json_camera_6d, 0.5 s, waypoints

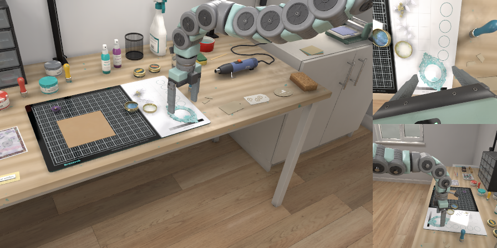R -12 -72 1206, -7 80 60, 69 -40 60, 102. Base. Camera 716, 7 -79 -60
{"arm": {"position": [-0.012, -0.072, 1.206], "rotation": [-0.717, -0.457, 0.526, 0.694, -0.397, 0.601], "gripper": 0.102}, "base": [0.000, 0.000, 0.000]}

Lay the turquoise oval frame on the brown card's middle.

{"arm": {"position": [-0.013, -0.061, 1.216], "rotation": [-0.718, -0.463, 0.520, 0.692, -0.397, 0.603], "gripper": 0.102}, "base": [0.000, 0.000, 0.000]}
